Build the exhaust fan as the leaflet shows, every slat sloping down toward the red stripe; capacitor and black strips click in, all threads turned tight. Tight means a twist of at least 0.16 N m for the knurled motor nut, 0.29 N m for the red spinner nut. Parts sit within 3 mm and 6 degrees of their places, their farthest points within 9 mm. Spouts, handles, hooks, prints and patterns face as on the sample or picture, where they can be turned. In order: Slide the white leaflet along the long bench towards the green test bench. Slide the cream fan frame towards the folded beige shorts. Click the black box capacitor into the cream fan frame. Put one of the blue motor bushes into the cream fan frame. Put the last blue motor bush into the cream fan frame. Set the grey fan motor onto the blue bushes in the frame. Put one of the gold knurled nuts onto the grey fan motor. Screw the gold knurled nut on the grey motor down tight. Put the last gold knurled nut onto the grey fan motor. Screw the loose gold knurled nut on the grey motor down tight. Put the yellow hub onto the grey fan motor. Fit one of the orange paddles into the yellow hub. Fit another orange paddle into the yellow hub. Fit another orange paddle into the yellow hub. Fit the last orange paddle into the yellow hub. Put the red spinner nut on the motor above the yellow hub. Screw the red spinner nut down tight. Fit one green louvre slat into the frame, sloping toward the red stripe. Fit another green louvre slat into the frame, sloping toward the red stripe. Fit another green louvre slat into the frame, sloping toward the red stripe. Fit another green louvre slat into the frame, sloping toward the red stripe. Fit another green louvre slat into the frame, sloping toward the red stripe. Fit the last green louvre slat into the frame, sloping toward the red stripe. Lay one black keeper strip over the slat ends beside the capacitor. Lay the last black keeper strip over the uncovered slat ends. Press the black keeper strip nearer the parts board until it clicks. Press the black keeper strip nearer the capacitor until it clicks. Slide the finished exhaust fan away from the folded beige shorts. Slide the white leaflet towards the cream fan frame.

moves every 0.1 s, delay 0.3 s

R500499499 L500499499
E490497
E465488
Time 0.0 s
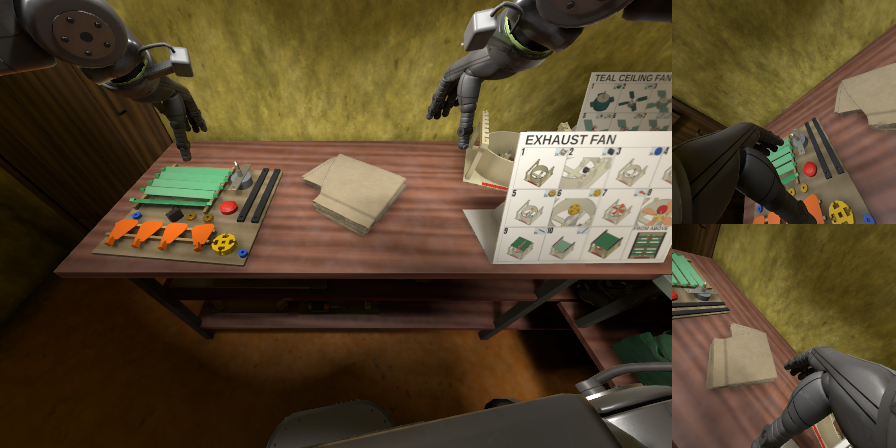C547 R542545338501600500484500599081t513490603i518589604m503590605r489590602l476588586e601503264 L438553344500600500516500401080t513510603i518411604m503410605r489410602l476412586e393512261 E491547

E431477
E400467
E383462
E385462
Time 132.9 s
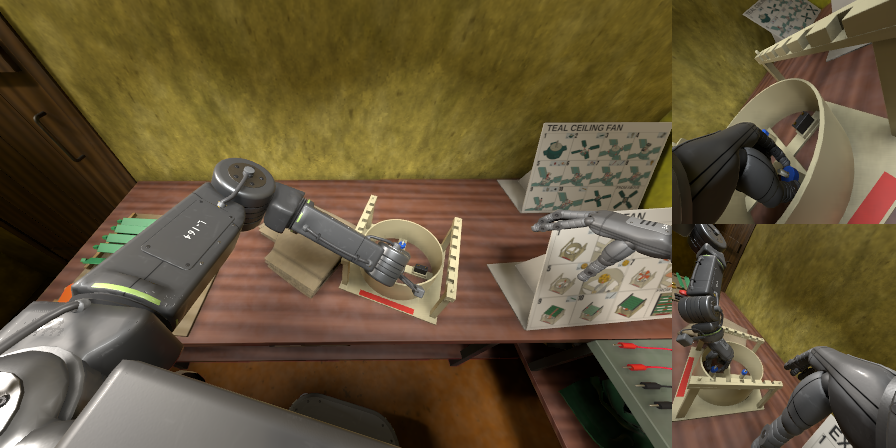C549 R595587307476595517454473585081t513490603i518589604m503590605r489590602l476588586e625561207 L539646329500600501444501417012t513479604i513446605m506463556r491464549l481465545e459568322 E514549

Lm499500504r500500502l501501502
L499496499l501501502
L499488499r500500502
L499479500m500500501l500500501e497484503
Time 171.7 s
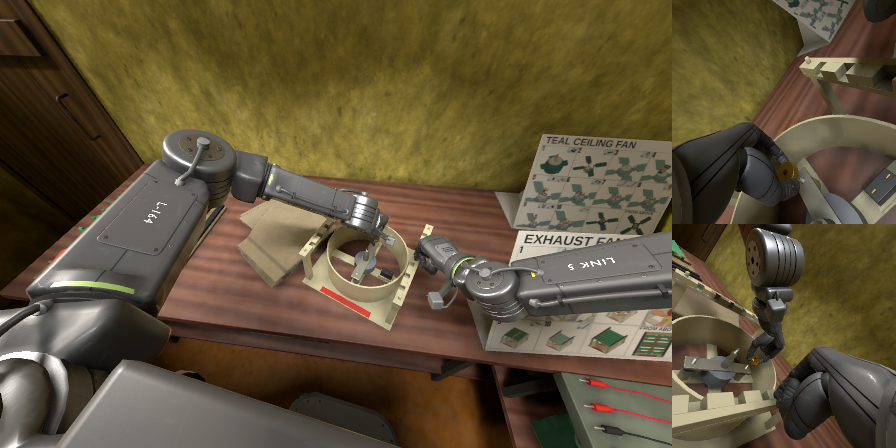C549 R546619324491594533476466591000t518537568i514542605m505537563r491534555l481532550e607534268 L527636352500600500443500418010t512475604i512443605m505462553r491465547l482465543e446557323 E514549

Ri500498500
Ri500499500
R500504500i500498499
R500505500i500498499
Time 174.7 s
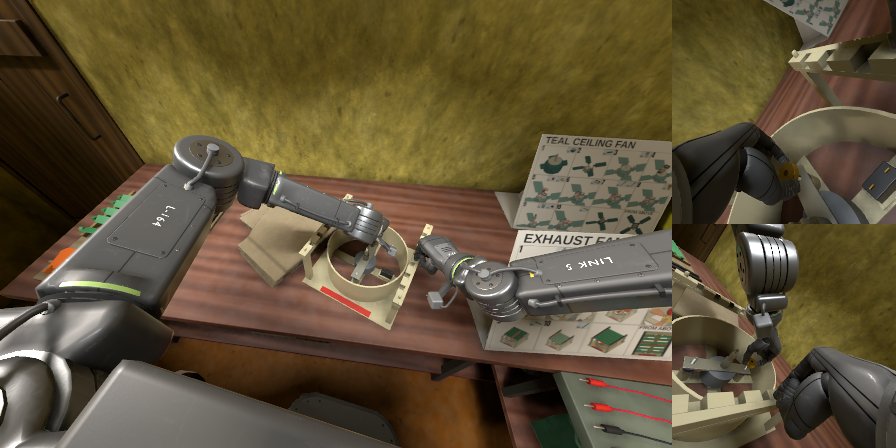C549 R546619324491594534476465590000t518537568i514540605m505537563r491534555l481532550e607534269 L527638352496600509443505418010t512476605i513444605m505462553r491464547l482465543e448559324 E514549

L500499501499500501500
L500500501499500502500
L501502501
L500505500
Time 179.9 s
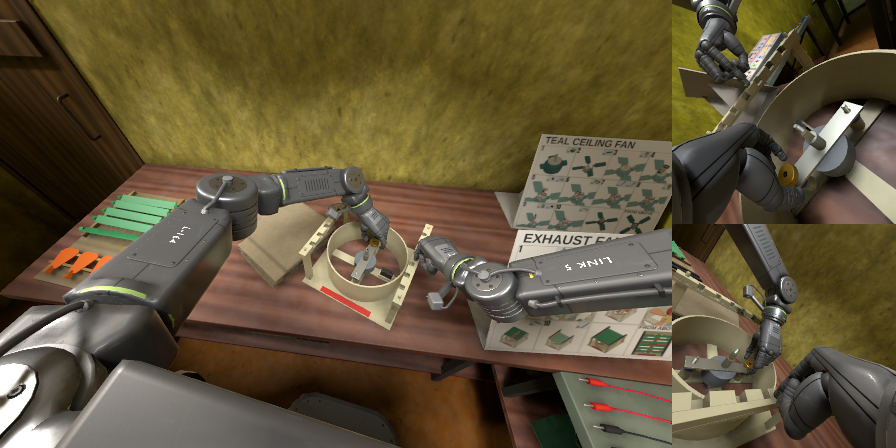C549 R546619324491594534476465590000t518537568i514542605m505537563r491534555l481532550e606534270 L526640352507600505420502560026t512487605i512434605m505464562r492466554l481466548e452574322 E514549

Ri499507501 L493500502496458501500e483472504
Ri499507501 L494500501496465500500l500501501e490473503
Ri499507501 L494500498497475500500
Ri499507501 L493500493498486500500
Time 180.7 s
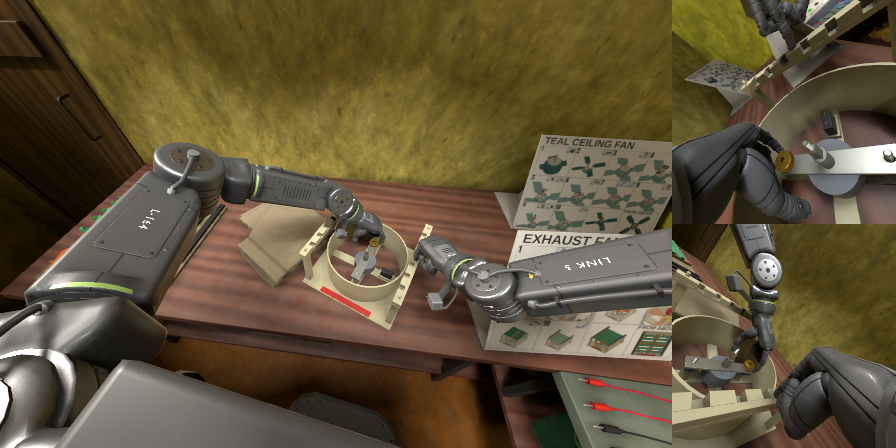C549 R546620324491594534476465590000t518537568i514542605m505537563r491534555l481532550e606534270 L522641352500600501400500492042t513498605i512424605m505464562r492466555l482467550e440561324 E514549

L485500501i500507501
L485500506i499508501
Ri499507501 L488501510i498508501
L491501514i498508501
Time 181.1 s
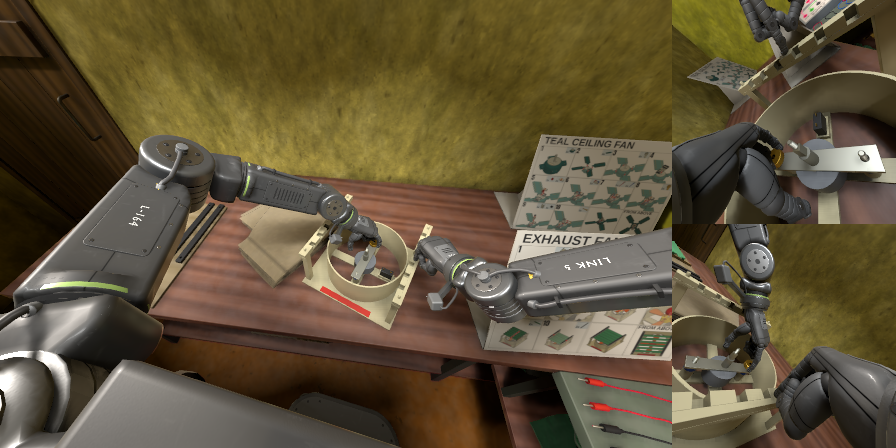C549 R546620324491594534476465590000t518537568i514543605m505537563r491534555l481532550e606534270 L518641348500600500401500488045t513498605i514418604m505464562r492466555l482467550e436559323 E514549

Ri499506501 L495502517i496506500
Ri499506501 L501502516i497501500
Ri499506501 L506501513i496498500
L510500509i497496500
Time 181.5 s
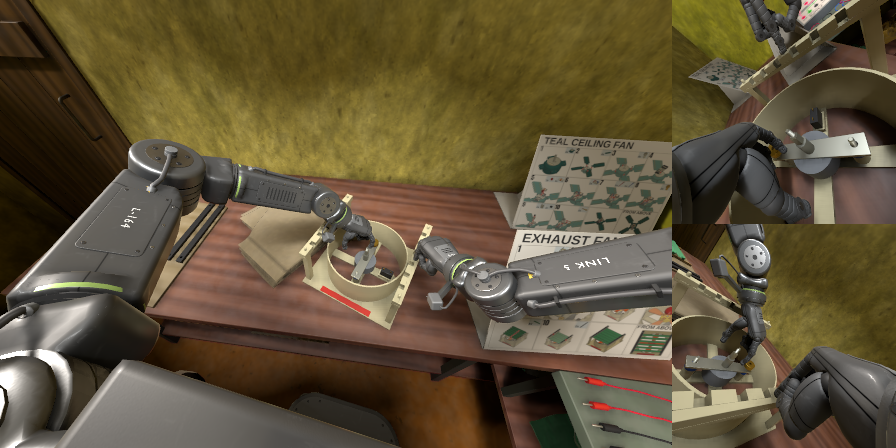C548 R546620325491594534476465590000t518537568i514543605m505537563r491534555l481532550e606534271 L514641350500600500401500489040t513498605i516427606m505464562r492466555l482467550e433560323 E514549

Ri499507501 L513500505i498494499
Ri499507501 L514500501i499493499
Ri499508501 L514500496i500492499e512495502
L511500491i501492499
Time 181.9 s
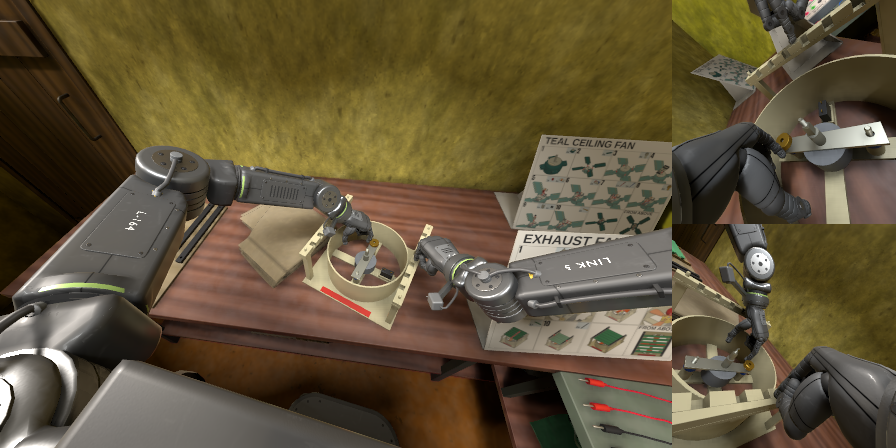C549 R547620324491594534476465590000t518537568i514542605m505537563r491534555l481532550e606534270 L515641354500600500401500489038t513498605i511430606m505464562r492466555l482467550e435563323 E514549

L508500487i502494499
L503500485i503498500
L498499486
L493500488i503503501
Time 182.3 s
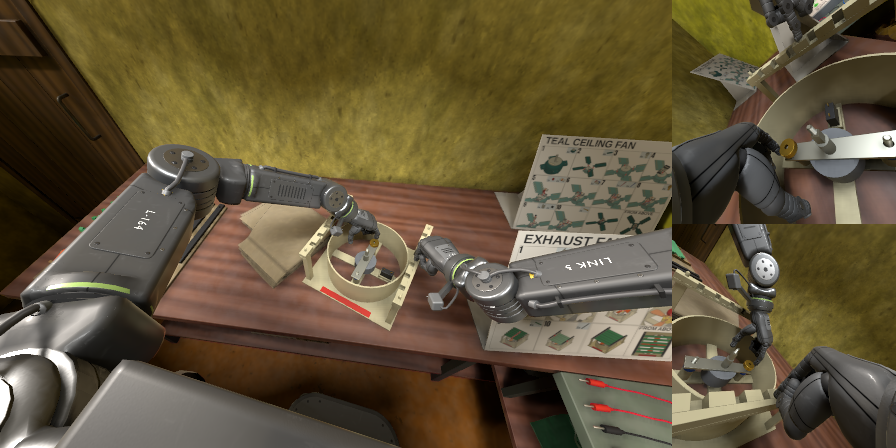C549 R546620324491594534476465590000t518537568i514542605m505537563r491534555l481532550e606534270 L519641354500600500401500488042t513498605i510423605m505464562r492466555l482467550e439562323 E514549

Ri499508501 L490500491i502505501
L487500495i502506501
L486500500i500508501
L486501505i499508501
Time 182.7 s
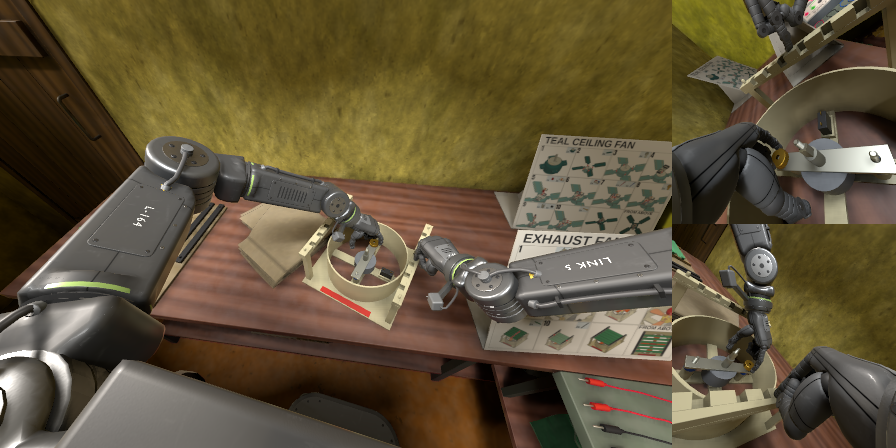C549 R546620324491594534476465590000t518537568i514543605m505537563r491534555l481532550e606534270 L520641350500600500401500488045t513498605i513417604m505464562r492466555l482467550e438559323 E514549

L488501510i499508501
Ri499507501 L491501514
Ri499507501 L495501516i496505500
Ri499506501 L501502516
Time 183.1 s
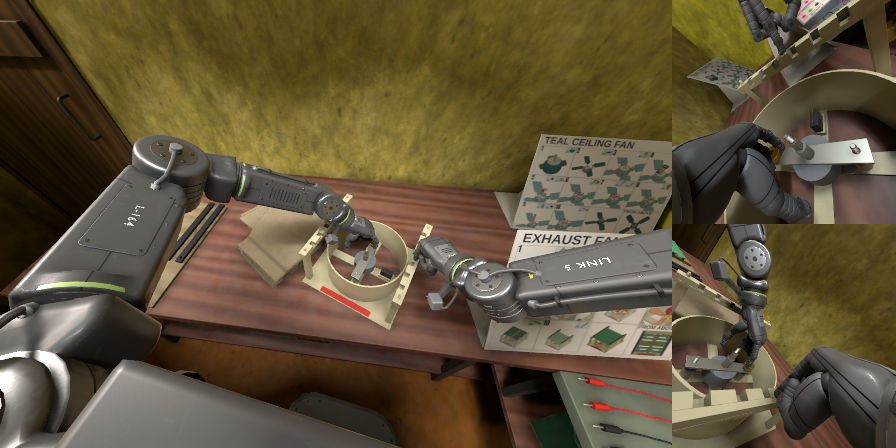C548 R546620324491594534476465590000t518537568i514543605m505537563r491534555l481532550e606534271 L516641349500600500401500489043t513498605i517420605m505464562r492466555l482467550e434559323 E514549

R500508502i499507501 L507501513i497498499
Ri499507501 L510500510i496496499
L513500505i497494500
L514500501i498492500
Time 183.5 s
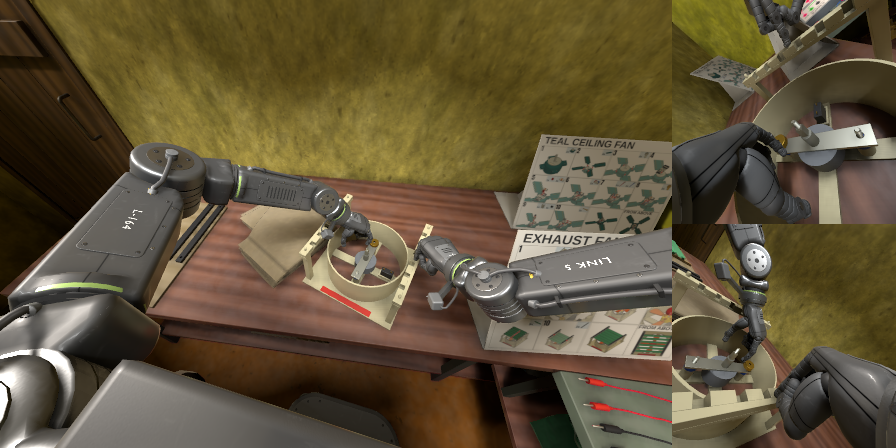C549 R547620324491594534476465590000t518537568i514543605m505537563r491534555l481532550e606534270 L514641353500600500401500489039t513498605i514430606m505464562r492466555l482467550e433562323 E514549

L514501496i500492500e512496502
L511501491i501493499
Ri498508501 L508500487i502495499
Ri498509501 L503500485
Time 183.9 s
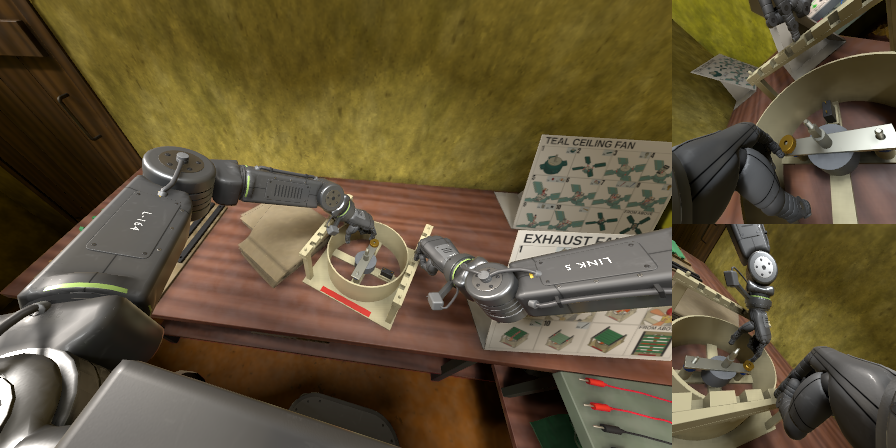C549 R547620324491594534476465590000t518537568i514542605m505537563r491534555l481532550e606534270 L518641355500600500401500488039t513498605i510428606m505464562r492466555l482467550e437563323 E514549

L498500486i503501500
R500507501 L493500488i503503501
L490500491i502505501
R500508502 L487500495i501507501
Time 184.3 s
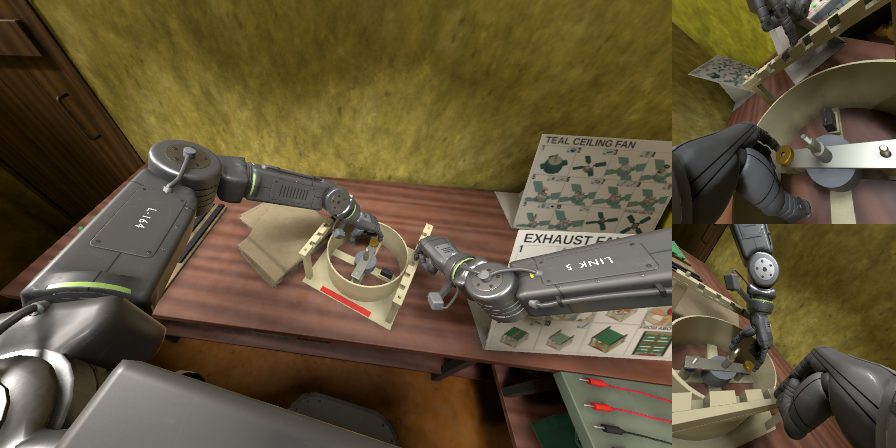C549 R546619324491594534476465590000t518537568i514542605m505537563r491534555l481532550e606533270 L520641352500600500401500488044t513498605i511418604m505464562r492466555l482467550e439560323 E514549

L486500500i500508501
L486501505i499509501
L488501510i499508501
R500508502i499507501 L491501514i498508501
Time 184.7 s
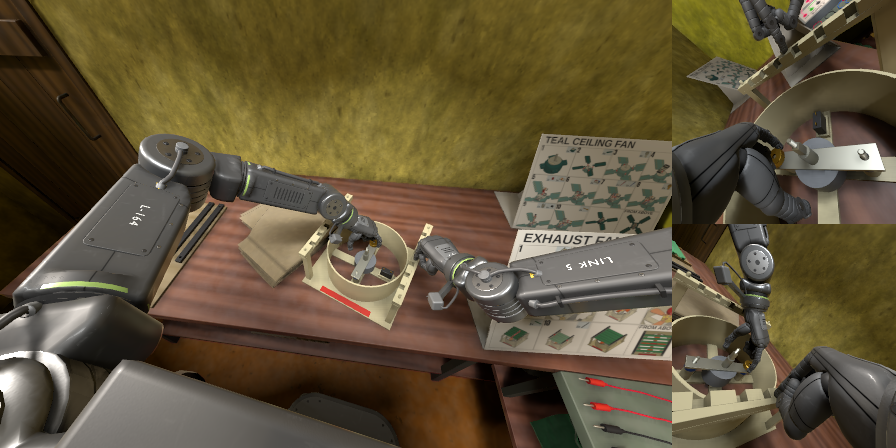C549 R546619324491594534475465590000t518537568i514543605m505537563r491534555l481532550e606533270 L519641349500600500401500488045t513498605i514417604m505464562r492466555l482467550e437558323 E514549

Ri499507501 L495501517i496505501
L501502516
Ri499507501 L506501513i497498500
Ri499507501 L510500509i498496499
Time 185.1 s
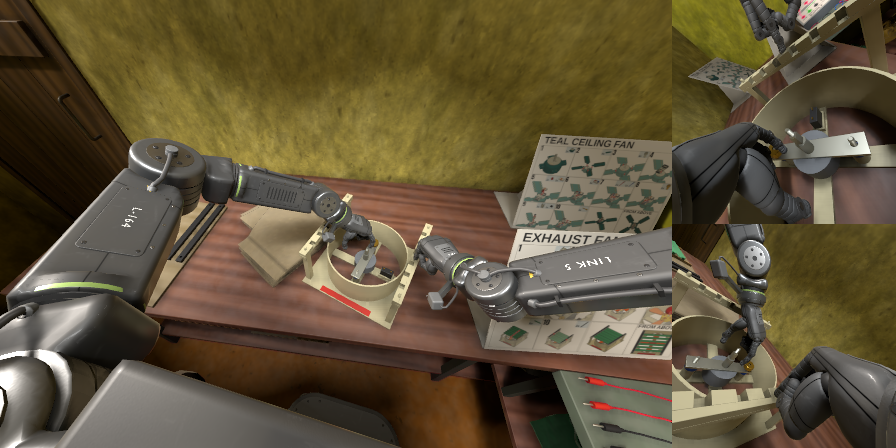C548 R546619325491594534476465590000t518537568i514544606m505537563r491534555l481532550e606534271 L514640350500600500401500489040t513498605i516428606m505464562r492466555l482467550e433560323 E514549

L512500507i498493499
L513500507i499492499
Ri499508501 L511500507i500490499
Ri499508501 Li501492499
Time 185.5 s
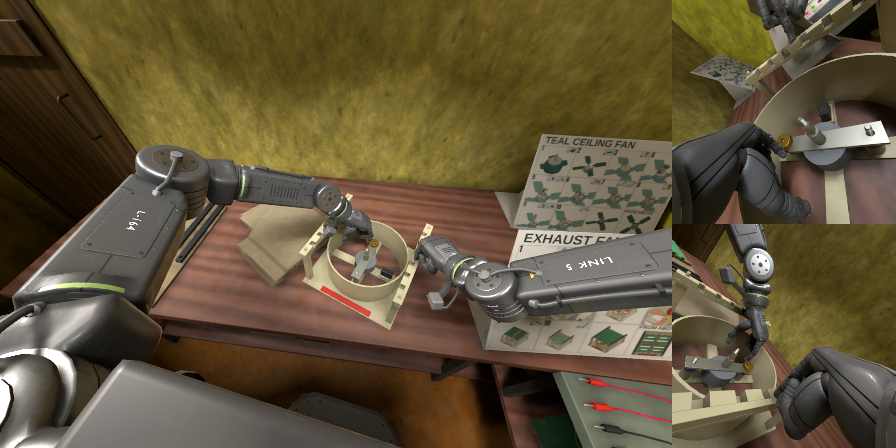C549 R547619324491594534476465590000t518537568i514543605m505537563r491534555l481532550e606534270 L515641354500600500401500489038t513498605i512430606m505464562r492466555l482467550e435562323 E514549

Li501498500
Li501502500
hold
hold
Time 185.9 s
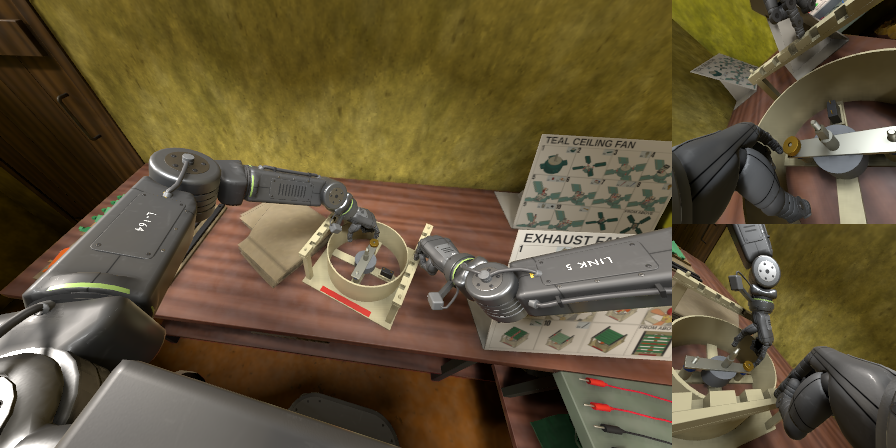C549 R546619324491594534476465590000t518537568i514543605m505537563r491534555l481532550e606533270 L519641356500600500401500489043t513498605i512421605m505464562r492466555l482467550e438564323 E514549

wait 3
L500501501
hold
L500501501
hold
hold
L501501496e502496501
L503502491e503492501
Ri499508501 L504501488e502492501
Ri499508501 L504501486e502492501
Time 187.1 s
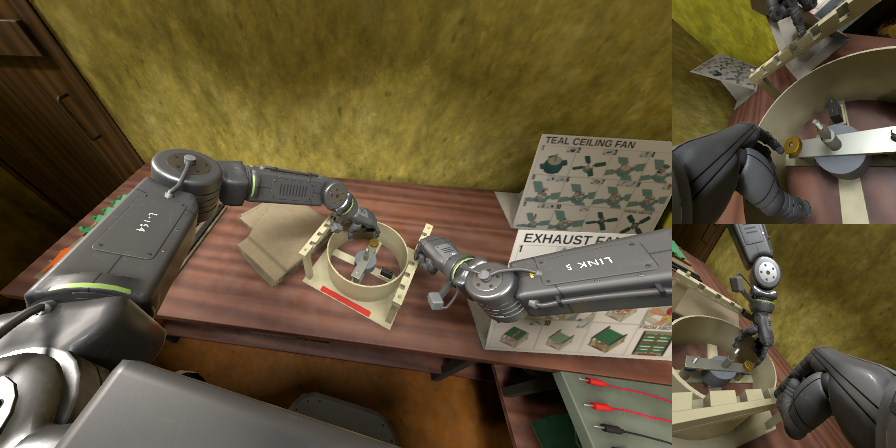C549 R546619324491594534476465590000t518537568i514543605m505537563r491534555l481532550e606534270 L519641357500600500401500488042t513498605i512423605m505464562r492466555l482467550e439564323 E514549

Ri499508501 L502501485
Ri499508501 L499501484i502503501
Ri499508501 L494500487i502505501
L491500489i502507502
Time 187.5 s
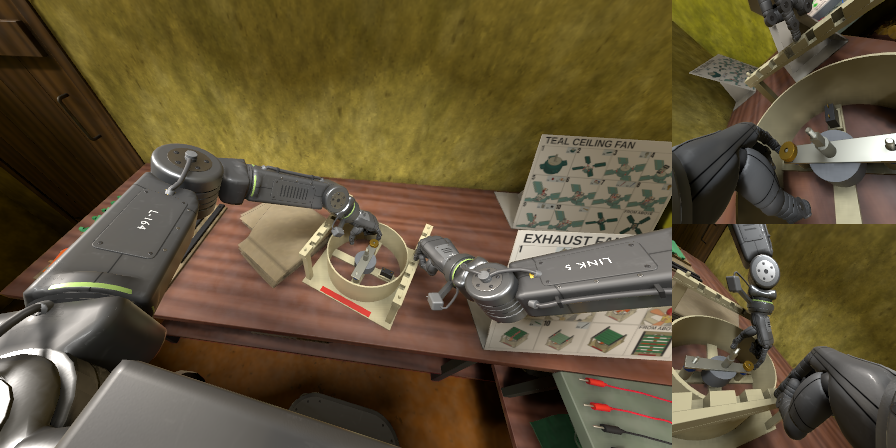C549 R546620324491594534476465590000t518537568i514543605m505537563r491534555l481532550e606534270 L520641354500600500401500488043t513498605i511422605m505464562r492466555l482467550e439562323 E514549

Ri499507501 L487501494i501508502
L486501497i500509501
Ri499507501 L485501499i499509501
Ri499507501 L486501498i499508500
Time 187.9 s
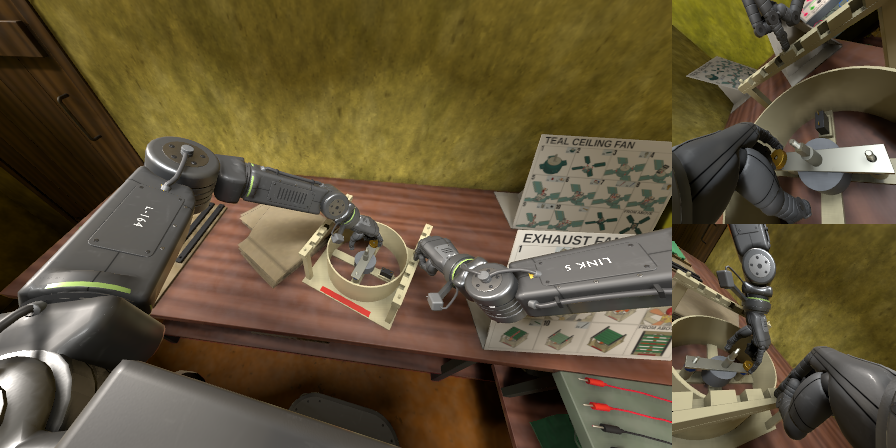C549 R546620324491594534476465590000t518537568i514543605m505537563r491534555l481532550e606534270 L519642349500600500401500488044t513498605i513418605m505464562r492466555l482467550e438559324 E514549

Ri499507501 L490501499i498505500e487505497
Ri499507501 Li499498500e489512497
Ri499507501 Li499496500e487520495
Ri499507501 L499498500t500497500i500503499e488520495
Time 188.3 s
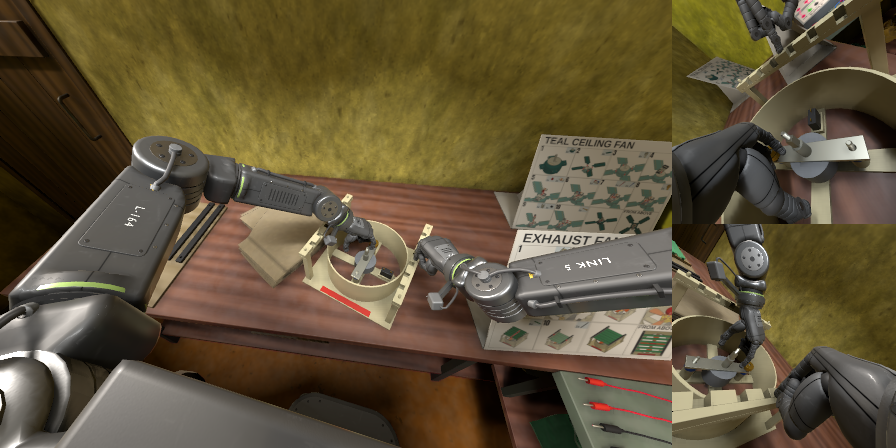C548 R546620324491594534476465590000t518537568i514543605m505537563r491534555l481532550e606534271 L516642348500600500401500489041t513498605i514426606m505464562r492466555l482467550e434559323 E514549

Ri499507501 L500492501500498500500t500492500i500508499e490513496
Ri499507501 L503488502500492499500t500489500i500510500e493500498
Ri499507501 L510490505500479499500t500490500i500505500e504493502
Ri499507501 L518495507501466498500t500499500i500503500e509503502
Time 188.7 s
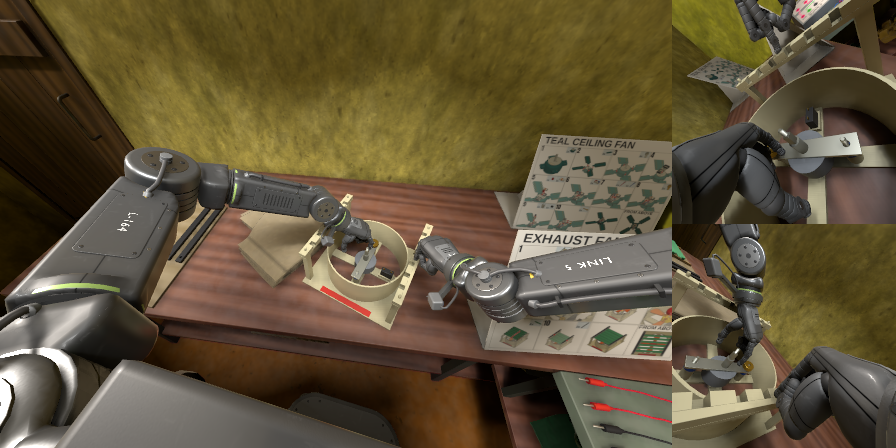C549 R546620324491594534476465590000t518537568i514543605m505537563r491534555l481532550e606534270 L514642347500600500401500489040t513498605i513426606m505464562r492466555l482467550e430563322 E514549

Ri499507501 L524498509501455498500e512519500
Ri499507501 L526499511502451496500t500498500e517530499
Ri499507501 L526499513503451496500i500503500e524530499
Ri499507501 L522502511503458496500t500491499i500507499m500500498r500500499l500499498
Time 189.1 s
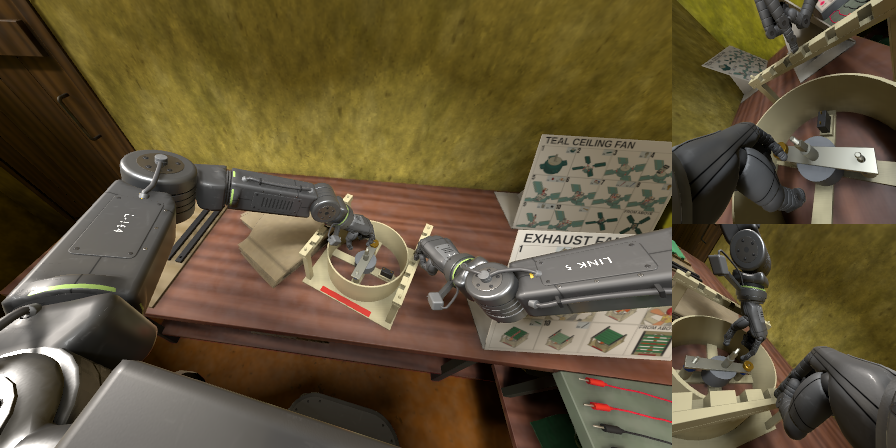C549 R547619324491594534476465590000t518537568i514543605m505537563r491534555l481532550e606534270 L516639349500600500404500471024t513487605i513436605m505464562r492466555l482467550e430564322 E514549

Ri499507501 L515507507503471497500t500498500i500499500m500500499r500501500l501500500
Ri499507501 L508511503m500500501
Ri499507501 L503510501501494500500r500500501l500500501
Ri499507501 L500506501
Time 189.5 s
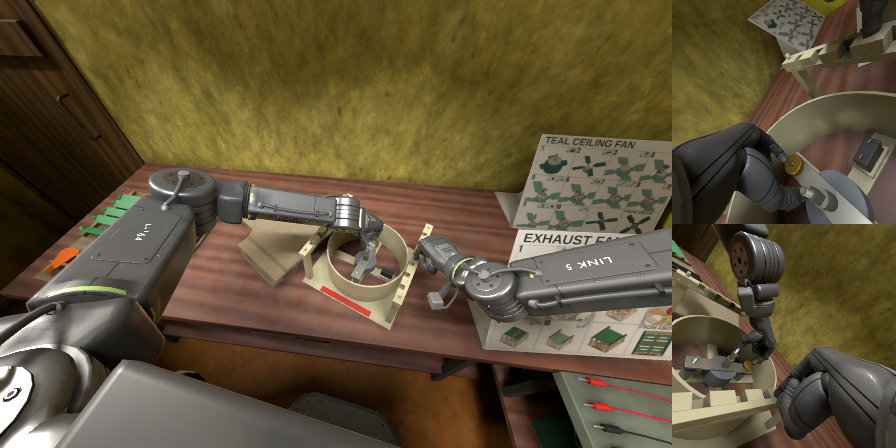C549 R546619324491594534476465590000t518537568i514543605m505537563r491534555l481532550e606534270 L525638352502600502432503427019t513484605i513441605m505464561r492466555l482467550e437572321 E514549

Ri499507501
Ri499507501
Ri499507501
Ri499507501
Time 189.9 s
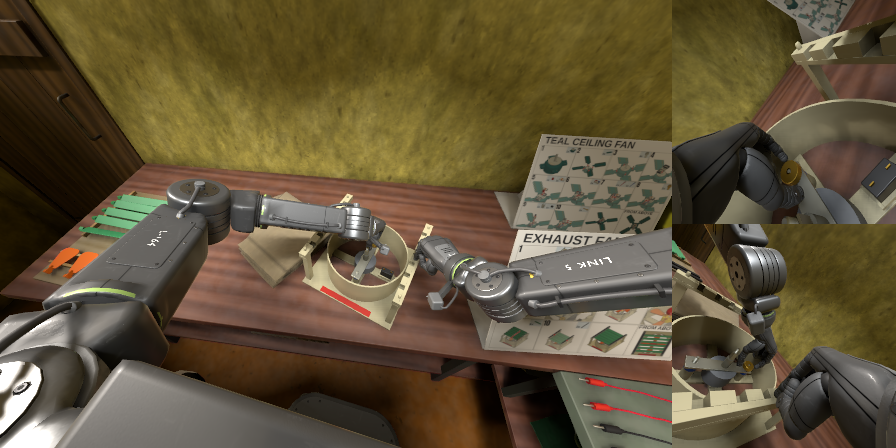C549 R546619324491594534476465590000t518537568i514543605m505537563r491534555l481532550e606534270 L527641353503600504442505419021t513484605i513437605m505464562r492466555l482467550e440576321 E514549

Ri499507501
Ri499507501
Ri499507501
Ri499507501 L500500500t500498500
Ri499507501 Lt500494500i500504500
Ri499507501 Lt500494500
Ri499507501 Lt500494500i500504500
Ri499507501 Lt500495500i500504500
Ri499507501 Lt500500499i500504500
Ri499507501 Lt500497499i500502500
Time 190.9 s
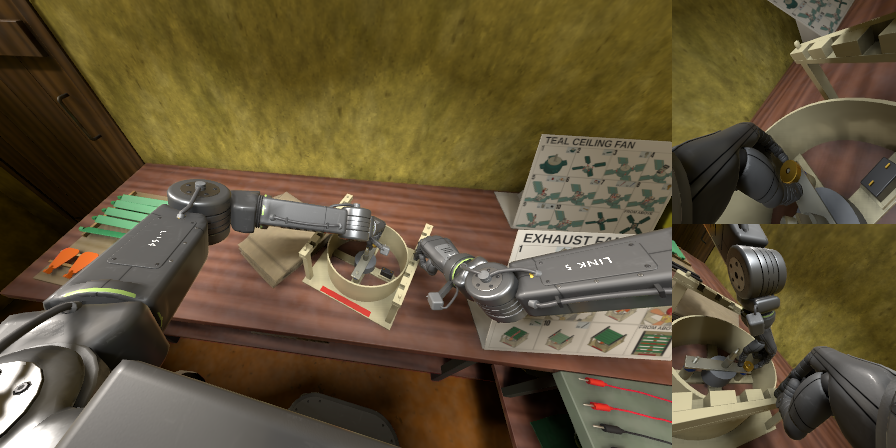C549 R546619324491594534476465590000t518537568i514543605m505537563r491534555l481532550e606534270 L526641353503600504442505419017t513481605i513439605m505464562r492466555l482467550e440576321 E514549

Ri499507501 Lt502478492i503520493m500500499r500500498l501500499
Ri499507501 Lt505462482i506535482m500500497l501500498
Ri499507501 L500500500500504500500t507456473i508541473r500500497
Ri499507501 L501500500500514499500i508540474m500500497l500500498
Ri499507501 L501500500500525500500t508458474m500500497r500500498l500500498
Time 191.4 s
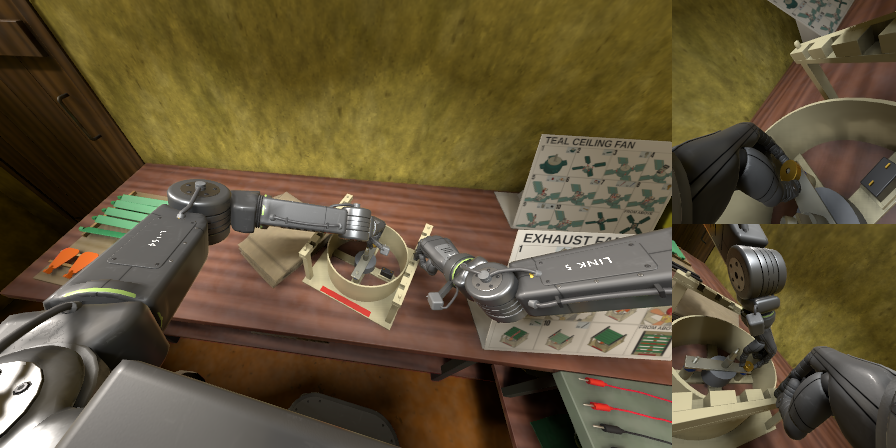C549 R546619324491594534476465590000t518537568i514543605m505537563r491534555l481532550e606534270 L526641353503600504442505419010t512477604i513444605m505464562r492466554l482467550e440576321 E514549

Ri499507501 L501500500499532500500t509458474i509540474r500500498
Ri499507501 L501500500499535500500m500500497r500500498l501499498e498476505
Ri499507501 L501500500499536499500
Ri499507501 L501499500500536499500i509542473m500500497r500500498l500500498
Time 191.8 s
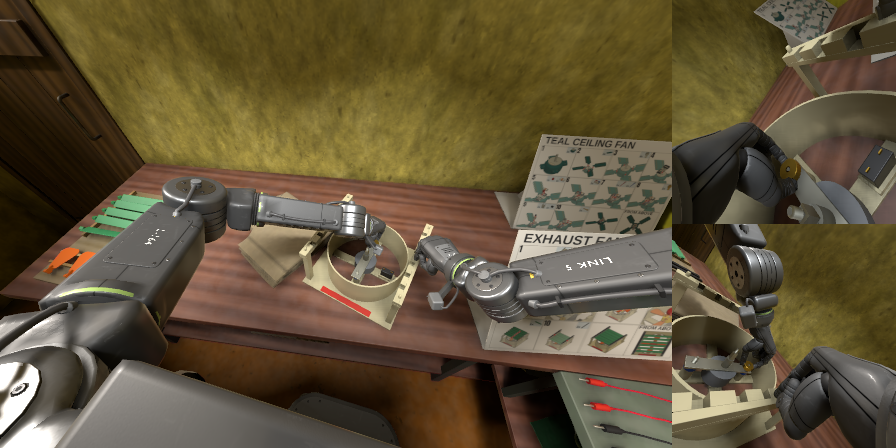C549 R547619324491594534476465590000t518537568i514543605m505537563r491534555l481532550e606534270 L526642353503600504433505426007t510474603i513444605m506464558r492466552l482467547e439575321 E514549

L502499501501536499500
L502499501501536499500
Ri499508501 L502499501500536499500t511461475m500499499r500499498l500499499
Ri499508501 L502499500499537499500
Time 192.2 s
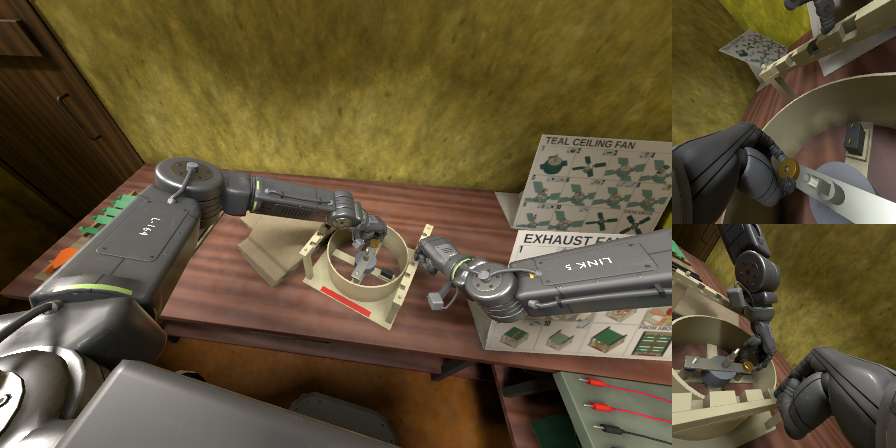C549 R547620324491594534476465590000t518537568i514542605m505537563r491534555l481532550e606534270 L526642352504600502409504458007t509473603i512443605m506464555r492466550l482466545e439567322 E514549

Ri499508501 L502499499499537499500
Ri499508501 L502499498499537499500
Ri499508501 L502499498499537499500
R500507501i499508501 L502499497499537499500e538508498
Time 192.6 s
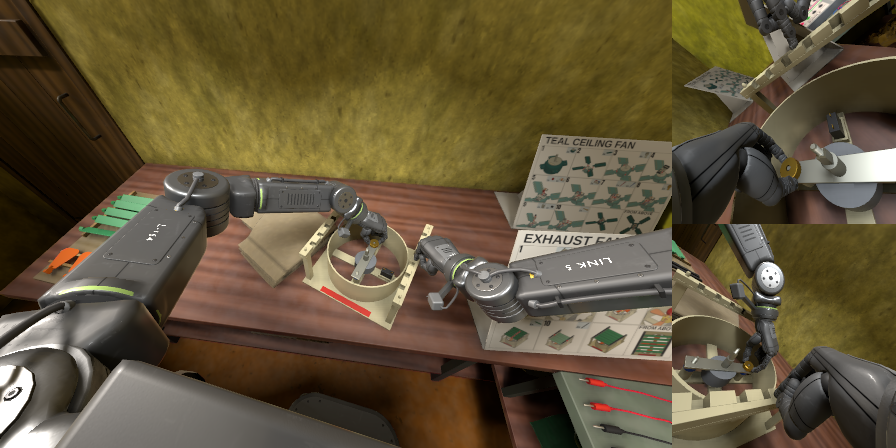C549 R547620324491594534476465590000t518537568i514542605m505537563r491534555l481532550e606534270 L526642353504600500400504501007t511473603i513443604m506463553r492465548l482466544e441572322 E514549

Ri499508501 L501500497499538499500
Ri499508501 L501499497499534499500t506471486i506530486r500499500
L501499497500524500500t501493498i501508498r500499500
L501499497500513500500t500501500i500499500r500501500
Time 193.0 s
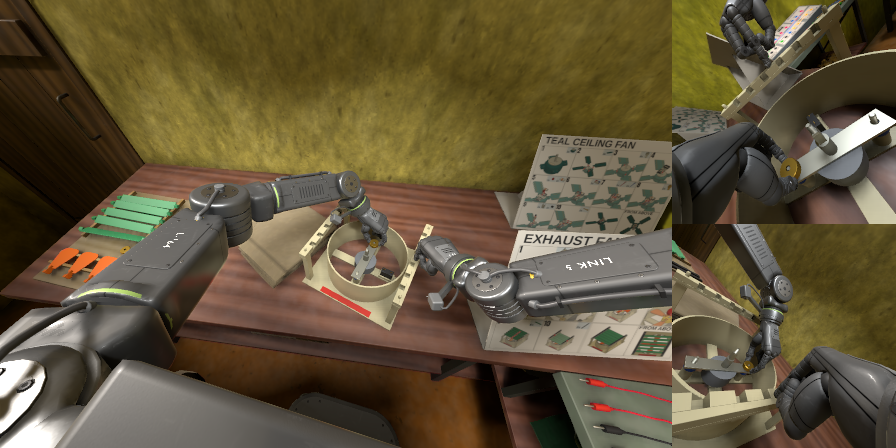C549 R546620324491594534476465590000t518537568i514542605m505537563r491534555l481532550e606534270 L526642353504600498409505541007t511473603i513443604m506463553r492465548l482466544e449578320 E514549

Li500498500r500501500
L499500499500495500500t500499499i500498500
R500508501 L499500500500473501500t501499499i501497500
L499499500500452501500t501504499i500495500m500500502r500500501l500500501e442491506
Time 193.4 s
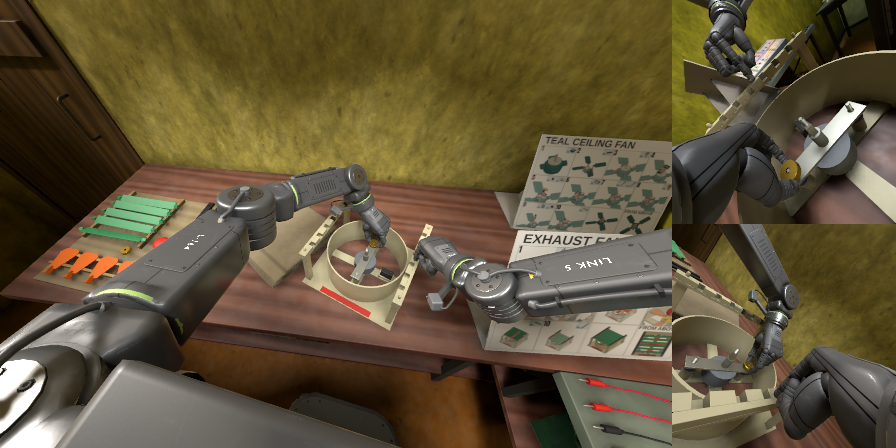C549 R546620324491594534476465590000t518537568i514543605m505537563r491534555l481532550e606534270 L527642353504600497422505563012t511478604i512442605m506463553r492466548l482466544e460578319 E514549

L499497499500441500500t502506500i500497500m500500505l500500503
L499496498500439498500t502506501i500499501m500501506r500500504l500501502e455466508
Ri499507501 L500497498500446497500t501502501i500501501m500501506l501502503e476454508
L500498498499455496500m500500504l501501503
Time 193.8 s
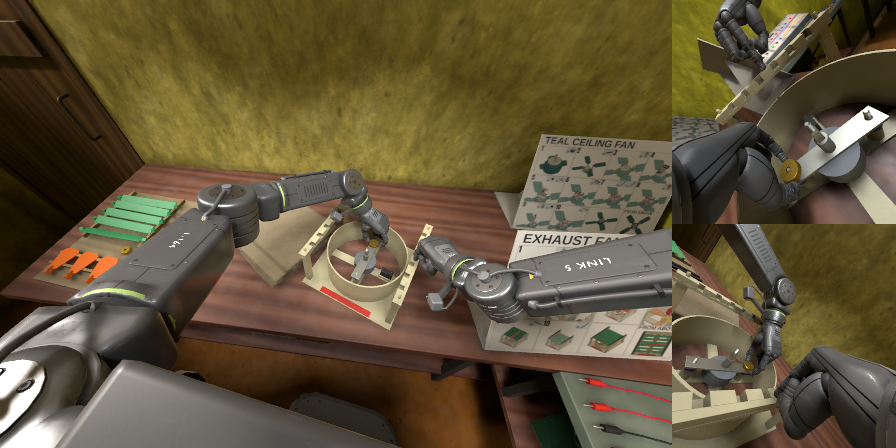C549 R546620324491594534476465590000t518537568i514543605m505537563r491534555l481532550e606534270 L527642353502600500407502536017t511480603i513438605m506463554r492466548l482466544e452578320 E514549

Ri499507501 L499500497499462497500m500500503r500500502l501501502e502464505
Ri499507501 L500500497498465498500
Ri499507501 L500501498499461499500r500500502l500500502
Ri499507501 L501501500500449499500l500500501
